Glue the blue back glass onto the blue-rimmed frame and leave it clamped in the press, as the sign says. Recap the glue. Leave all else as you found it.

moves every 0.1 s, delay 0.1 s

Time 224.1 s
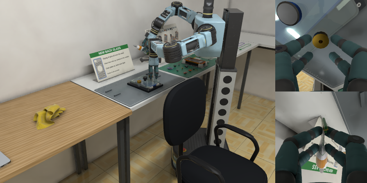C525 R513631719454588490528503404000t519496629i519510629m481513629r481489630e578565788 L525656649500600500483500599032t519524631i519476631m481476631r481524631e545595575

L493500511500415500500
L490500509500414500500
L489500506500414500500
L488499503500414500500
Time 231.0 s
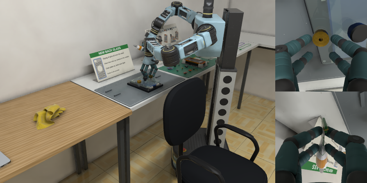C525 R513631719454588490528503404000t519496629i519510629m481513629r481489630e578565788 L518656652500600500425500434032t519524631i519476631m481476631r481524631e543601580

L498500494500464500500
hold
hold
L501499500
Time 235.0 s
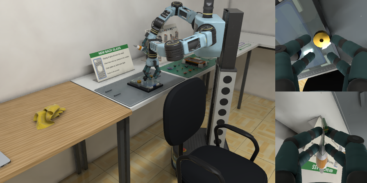C525 R513631719454588490528503404000t518496629i519510630m481513629r481489630e578565788 L522656644499600500593500537034t518525631i519475631m481479630r481521630e547591572

L504499502500475500500
L507499505500451500500
L509500508500431500500m500499500
L509500510500421500500r500501500
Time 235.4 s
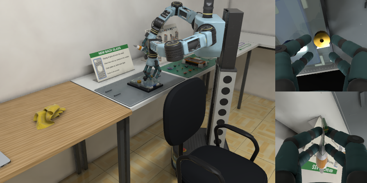C525 R513631719454588490528503404000t518496629i519510630m481513629r481489630e578565788 L524656645499600500573500569032t518524631i519476631m481477631r481523631e546593572

L507500512501417500500e495507509
L505500513501415500500e494506510
L502499513501415500500
L499500513500415500500
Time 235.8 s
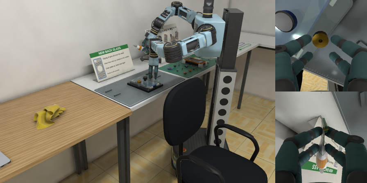C525 R513631719454588490528503404000t518496629i519510630m481513629r481489630e578565788 L525656649499600500505500600032t518524631i519476631m481476631r481524631e545594574

L495499512500415500500
L493499511500415500500
L490499508501414500500
L489500506501414500500
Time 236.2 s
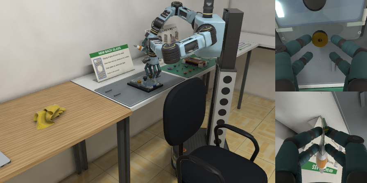C525 R513631719454588490528503404000t518496629i519510630m481513629r481489630e578565788 L523656652500600500419500558032t518524631i519476631m481476631r481524631e543598579

L488500503501414500500e498506506
L488500500500415500500
L488499497500415500500
L489499494500415500500
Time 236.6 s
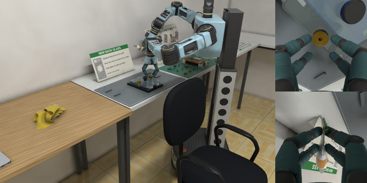C525 R513631719454588490528503404000t518496629i519510630m481513629r481489630e578565788 L519656653500600500404500473032t518524631i519476631m481476631r481524631e543600580

L490500492500415500500
L492500490500419500500
L495500492500440500500
L498500494500464500500
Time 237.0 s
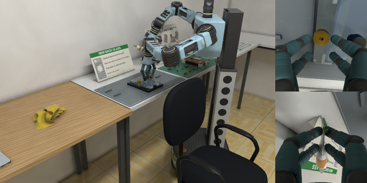C525 R513631719454588490528503404000t518496629i519510630m481513629r481489630e578565788 L517656651500600500449500414032t518524631i519476631m481476631r481524631e544601580

L500499498
hold
hold
hold
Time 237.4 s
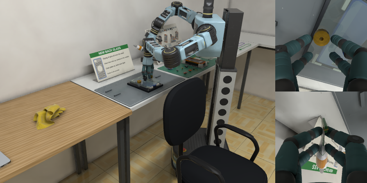C525 R513631719454588490528503404000t518496629i519510630m481513629r481489630e578565788 L516656650500600500469500405032t518524631i519476631m481476631r481524631e544602579

Lt500496500i500505500m500504500r500495500
hold
Lt500496500m500504500
Lt500501500i500505500m500504500r500495500
Lt500498499i500503499m500503499r500497499
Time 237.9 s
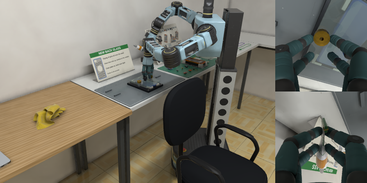C525 R513631719454588490528503404000t518496629i519510630m481513629r481489630e578565788 L516656650500600500469500405025t518521631i519480631m481479631r481520631e544602579

Lt500488496i500517494m500516494r500484494
Lt500479492i500529486m500528487r500472486
Lt500476489i500533481m500530483r500470482
Lt500479490i500531483m500518489r500482489
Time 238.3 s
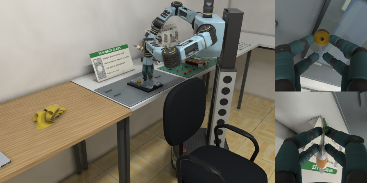C525 R513631719454588490528503404000t518496629i519510630m481513629r481489630e578565788 L516656650500600500469500405020t518519630i519483630m481494626r481505626e544602579

L501499500500505501500t500479492i500529485m500516492r500485492
L502499502500514501500t500481493i500528486m500514493r500487493
L504499505500535501500t500482494i500526488m500512494r500488494
L506499507500555500500t500483494i500525488m500511494r500489494
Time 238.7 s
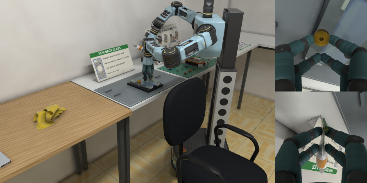C525 R513631719454588490528503404000t518496629i519510630m481513629r481489630e578565788 L516656650500600500465500406020t518519630i519483630m481495626r481505626e545602579

L509499508499571500500t500484495i500523490m500509496r500490496e494492505
L511500507499578500500t500486495i500521491m500507496r500492496e495491504
L512500505499581500500i500520492m500506497r500493497
L513500503500582500500t500488496i500518493m500505498r500495498
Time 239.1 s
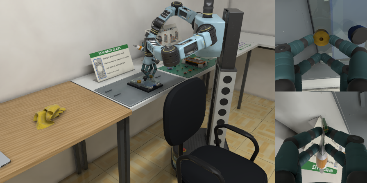C525 R513631719454588490528503404000t518496629i519510630m481513629r481489630e578565788 L518656653499600500416500445021t518519631i519482631m481494627r481506627e543600580

L514500500500583500500t500489496i500517493m500503498r500496498
Rt501509495i500483491r499518491 L513500497500583500500t500490497i500516494m500503499r500497499
L512500494500583500500t500491497i500516494m500502499r500498499
L511500491500583500500
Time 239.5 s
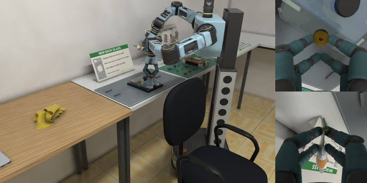C525 R513631719454588490528503404000t518496629i519509630m481513629r481489630e578565788 L522656653500600500404500528021t518519630i519481631m481493627r481506627e543598580

L509500489500583500500i500516494m500502499
L506500487500583500500r500498499
L503500487500583500500e505490489
L500500486500583500500e505488489
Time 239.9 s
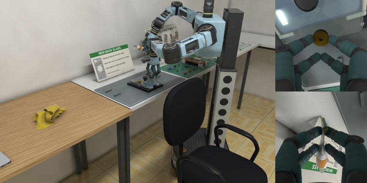C525 R513631719454588490528503404000t519496629i519509630m481513629r481489630e578565788 L526656650500600500469500595022t518519630i519481631m481493627r481506627e545596576

L497500486500584501500
L494500487500584501500
L492500489500584501500
L490500491500579500500t500493498i500513496
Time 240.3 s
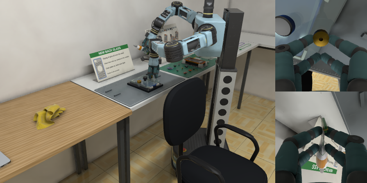C525 R513631719454588490528504404000t519496629i519509630m481513629r481489630e578565788 L525656646500600500553500585022t519519630i519481631m481493627r481506627e546593573

L491499495499559500500t500498500i500504499m500501500r500499500
L494499498500536500500t500501500i500499500m500499500r500501500
Lt500502500i500497500m500497500r500503500
Lt500504499i500495499m500495500r500505500
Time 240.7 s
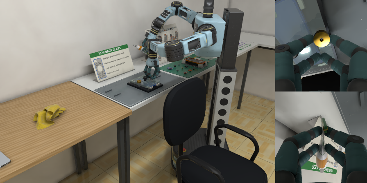C525 R513631719454588490528503404000t519496629i519509630m481513629r481489630e578565788 L523656644500600500591500542024t519521631i519480631m481492628r481507627e547592572

Li500496499
Lt500502500i500498500m500495501r500505501
Lt500499500m500492502r500509502
L502500500500496500500t500499501m500491503r500510503
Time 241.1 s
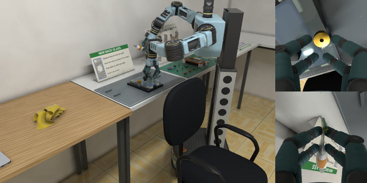C525 R513631719454588490528503404000t519496629i519509630m481513629r481489630e578565788 L522656644500600501593500537032t519525630i519476631m481487628r481512628e547592572

L505500502500475500500m500492502r500509502
L508499504500451500500m500494502r500506502
L509499507500431500500m500496501r500504501e497504505
L509499510500421500500e495505508
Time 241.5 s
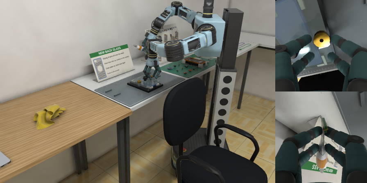C525 R513631719454588490528503404000t519496629i519509630m481513629r481489630e578565788 L523656645500600500584500554031t519524631i519476631m481479630r481521630e547592572

L507500512500417500500t500501500e494506509
L504500513500415500500e493507511
L501500513500415500500
L498499513500414500500
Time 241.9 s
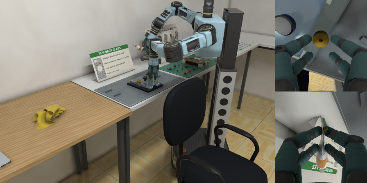C525 R513631719454588490528503404000t519496629i519509630m481513629r481489630e578565788 L525656648500600500505500600032t519524631i519476631m481477631r481523631e545594575

L496499512500415500500
L493499511501415501500
L491500509501415501500
L489500506501415500500
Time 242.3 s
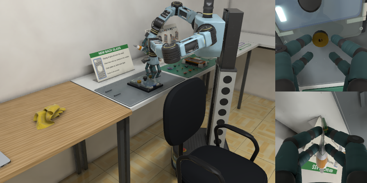C525 R513631719454588490528503404000t519496629i519509630m481513629r481489630e578565788 L524656652500600500433500575032t519524631i519476631m481477631r481523631e544597578

L488500503500414500500
L488500500500415500500e498505506
L488499497500415500500
L489499494500415500500
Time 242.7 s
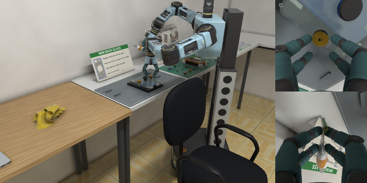C525 R513631719454588490528503404000t519496629i519509630m481513629r481489630e578565788 L520656653500600500400500495032t519524631i519476631m481477631r481523631e543599580

L490499492501415500500
L492500490501419500500
L495500492500439500500
hold
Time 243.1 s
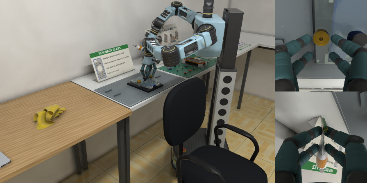C525 R513631719454588490528503404000t519496629i519509630m481513629r481489630e578565788 L517656651500600500441500420032t519524631i519476631m481477631r481523631e544601579

hold
hold
L501499500500498501500
hold
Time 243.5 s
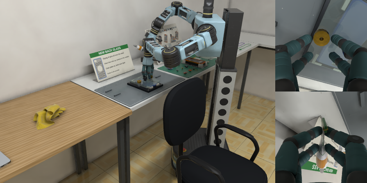C525 R513631719454588490528503404000t519496629i519509630m481513629r481489630e578565788 L516656650500600500468500405032t519524631i519476631m481477631r481523631e544602579

hold
hold
Lt500494500i500505500m500505500r500496500
hold
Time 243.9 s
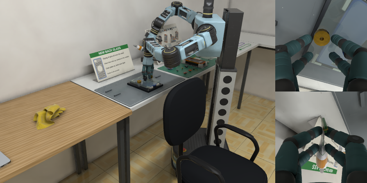C525 R513631719454588490528503404000t519496629i519509630m481513629r481489630e578565788 L516656650499600500469500405032t519524631i519476631m481477631r481523631e544602579

Lt500494500r500496500
Lt500500499i500505500m500505500r500496500
Li500499500r500496500
Lm500505500r500496500
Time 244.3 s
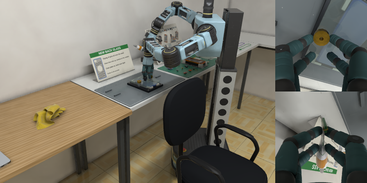C525 R513631719454588490528503404000t519496629i519509630m481513629r481489630e578565788 L516656650499600500469500405025t519521631i519480631m481483631r481518631e544602579

Li500499500m500505500r500496500
Lm500505500r500496500
Lt500501500m500505500r500496500
Lm500505500r500496500
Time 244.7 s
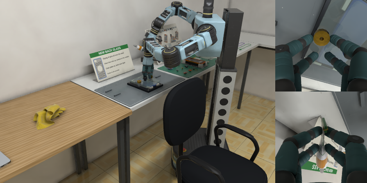C525 R513631719454588490528503404000t519496629i519509630m481513629r481489630e578565788 L516656650499600500469500405027t519522631i519479631m481489631r481513631e544602579

Lm500505500r500496500
Lm500505500r500496500
Lm500504500r500496500
Lm500503500r500496500
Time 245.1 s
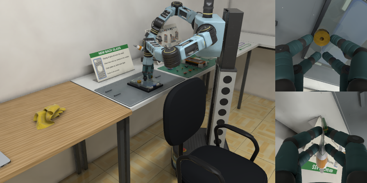C525 R513631719454588490528503404000t519496629i519509630m481513629r481489630e578565788 L516656650499600500469500405028t519522631i519479631m481494631r481509631e544602579

Li500502500m500501500r500499500
Lt500490497i500516494m500514492r500486493
Lt500496501i500505500m500502500r500496500
Lt500499500i500504499m500504499r500496499
Lt500490496i500518493m500518490r500482491
L501500499t500480491i500532483m500530479r500470480
L501500499500501500500t500477489i500536479m500534474r500466475
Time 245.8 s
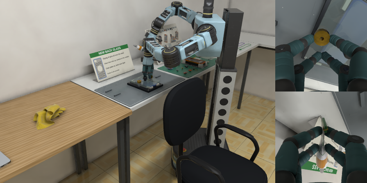C525 R513631719454588490528503404000t519496629i519509630m481513629r481489630e578565788 L516656650499600500469500405022t519520630i519482631m481496631r481507631e544602579

L502499500500506500500t500477490i500536479m500534474r500466475
L503499501500515499500t500478490
L505499504500534500500
L506499506500553500500
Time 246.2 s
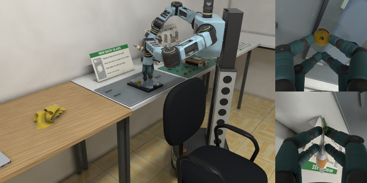C525 R513631719454588490528503404000t519496629i519509630m481513629r481489630e578565788 L516656651500600500457500409020t519519630i519482631m481497630r481506631e544602579

L508499507500567500500
L510499507499574500500
L511500505499577500500e496491502
L512499503500578500500
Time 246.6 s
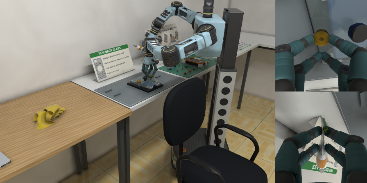C525 R513631719454588490528503404000t519496629i519509630m481513629r481489630e578565788 L519656653500600500413500451019t519518629i519483631m481497630r481506631e543601580

L513499500500579500500
L512499498500575500500
L509499497500557500500
hold
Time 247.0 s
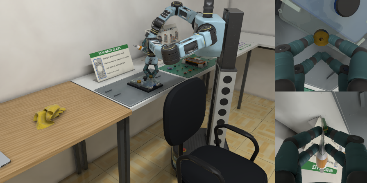C525 R513631719454588490528503404000t519496629i519509630m481513629r481489630e578565788 L522656653500600500404500528019t519518629i519483631m481497630r481506631e543598580

hold
hold
hold
L500499500500501501500
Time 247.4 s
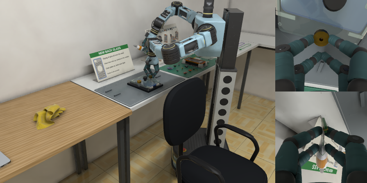C525 R513631719454588490528503404000t519496629i519509630m481513629r481489630e578565788 L523656653500600500412500547019t519518629i519483631m481497630r481506631e543598579

hold
hold
L499499500500501500500
L500499499500508500500
L501499498500515500500
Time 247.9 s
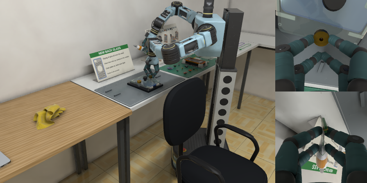C525 R513631719454588490528503404000t519496629i519509630m481513629r481489630e578565788 L523656653500600500412500548019t519518629i519483631m481497630r481506631e543598579

L502499498500522501500
L503499497500525501500
L503499497500527501500
L502499497500527500500
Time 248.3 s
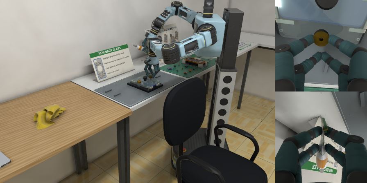C525 R513631719454588490528503404000t519496629i519509630m481513629r481489630e578565788 L524656652500600500422500562019t519518629i519483631m481497630r481506631e543597579

L502499497500527500500
L502499496500527500500
L502499496501528501500
L502499496501528501500
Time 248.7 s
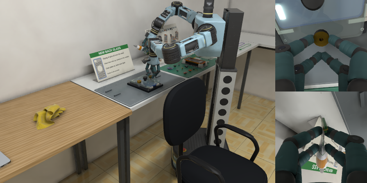C525 R513631719454588490528503404000t519496629i519509630m481513629r481489630e578565788 L525656651500600500445500583019t519518629i519483631m481497630r481506631e544596577

L501499496500528500500t499479491i501536478
L501499496500527500500
L501499496500527500500i501536478
L500499496500527500500i501536478
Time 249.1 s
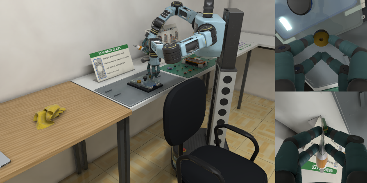C525 R513631719454588490528503404000t519496629i519509630m481513629r481489630e578565788 L526656650500600500471500596019t519518629i519483631m481497630r481506631e545596576

L500499496500528501500i501536478
L500499496500528501500i501536478
L500499496500528501500i501536478
L500499496500528500500i501536478e501494496
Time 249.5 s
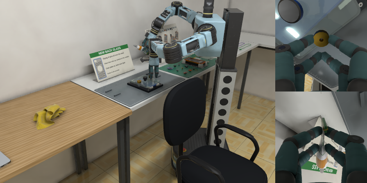C525 R513631719454588490528503404000t519496629i519509630m481513629r481489630e578565788 L526656649500600500495500600019t519518629i519483631m481497630r481506631e545595575

L500499496500528500500i501536478
L499499496500528500500i501536478
L499499496500528500500i501536478
L499499496500527500500t499479491i501536478
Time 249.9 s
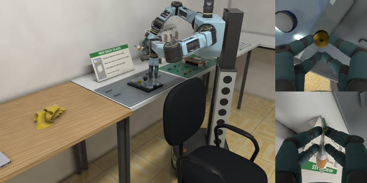C525 R513631719454588490528503404000t519496629i519509630m481513629r481489630e578565788 L525656647500600500527500596020t519518629i519483631m481497630r481506631e546594574

Rt499509495i501484491m501482491r501518490 L499499497501522500500i501536478
Ri501484491m501482491r501518490 L499499498501517500500i501536478
Ri501484492m501482491r501518491 L500499499500513500500i502536478
L500499499500511500500i502536478
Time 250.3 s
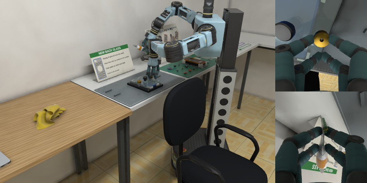C525 R513631719454588490528503404000t518496629i519509629m481513629r481489629e578565788 L525656646500600500546500589020t519518630i519483631m481497630r481506631e546593573

L500499499500511500500i502536478
L500499499500511500500i502536478
L500499499500511500500i502536478
L500499499500510500500i502536478
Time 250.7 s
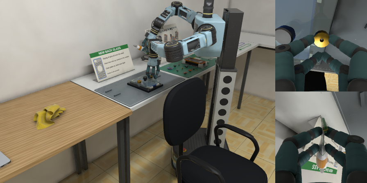C525 R513631719454588490528503404000t518496629i519509629m481513629r481489629e578565788 L525656646500600500555500584020t519519630i519483631m481497630r481506631e546593573

L500499499500510501500i502536478
L501499500500498500500i502536478
Li502536478
Li502536478
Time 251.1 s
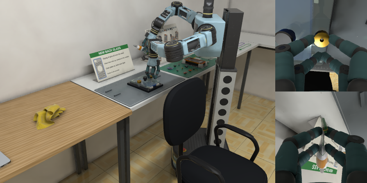C525 R513631719454588490528503404000t518496629i519509629m481513629r481489629e578565788 L524656645500600500561500579020t519519630i519483631m481497630r481506631e546593573

Li502536478
Li502536478
Rt500514492i501478487m501475486r501524486 Lt500489496i501520491m500519489r500481489
Rt500515492i501476486m501474485r501526485 Lt501500500i500499500m500501500r500501500
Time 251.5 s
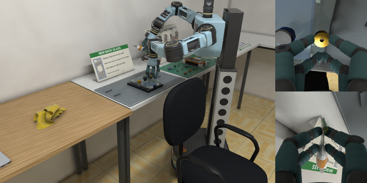C525 R513631719454588490528503404000t518496629i519509629m481513629r481489629e578565788 L524656646500600500557500582021t519519630i519483631m481496631r481506631e546593573

Ri501476486m501474485r501526485 Lt500502500i500498500m500498500r500502500
Ri501476486m501474485r501526485 L501500500t500504500i500496500m500496500r500504500
L501500500t499511501i500490500m500484500r500515500
Lt499512501i500489500m500480500r500517500
Lt499506501i500495500m500483500
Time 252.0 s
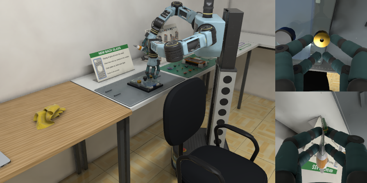C525 R513631719454588490528503404000t518496629i519509629m481513629r481490629e578565788 L524656646500600500557500582036t519527631i519476631m481487631r481516631e546593573

Lt500498500m500490500r500508500
L501496500t500495500
L501491500
L501481501500499500500i500501500
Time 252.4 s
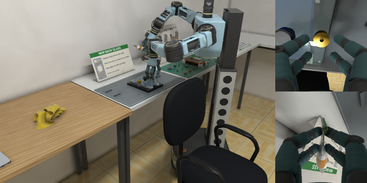C525 R513631719454588490528503404000t518496629i519509629m481513629r481490629e578565788 L524656646500600500557500582040t519528631i519472631m481474631r481526631e546593573

L501470502500498499500
R504500500502499499500 L501465510501493497500t500498500i500503500m500504499r500496499
R509503500505496496500 L500467523502485493500t500494499i500509499m500510498r500490498
R516506500509493493500 L500475536504477488500t500498500i500502500m500501500r500499500
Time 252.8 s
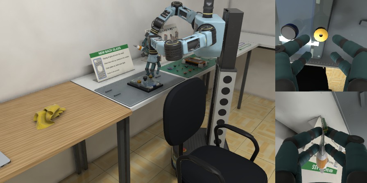C525 R513631719455589490529504404000t518496629i519509629m481513629r481490629e578564787 L525648647502600500554499584036t519526631i519474631m481475631r481525631e545590574

R523510500513490489500 L500482547505471485500t500493499i500510498m500510498r500490498
R528512500516488487500 L500487553506467483500t500497501i500503501m500501501r500499501
R532513500518487485500 L500489555506465482500t500494499i500509498m500509498r500491498
R533514499518486485500 L501490556506464482500t500497501i500502501m500501501r500499501
